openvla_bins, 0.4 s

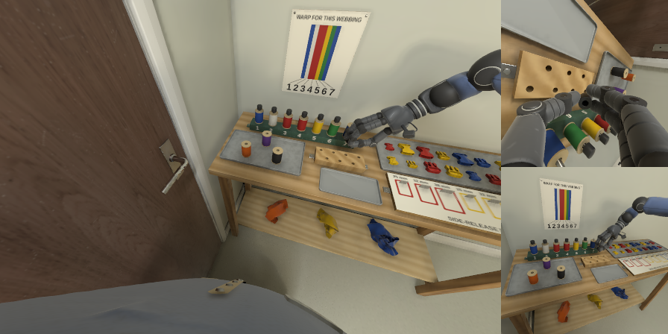R 386 -98 654, -69 44 58, -72 -45 -52, 11, tips 0 -18 175, 15 12 176, -15 19 178. Base. Camera 542, -1 -65 -76

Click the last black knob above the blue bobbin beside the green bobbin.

131 132 129 96 124 173 0 128 128 128 128 128 128 128 128 128 128 128 128
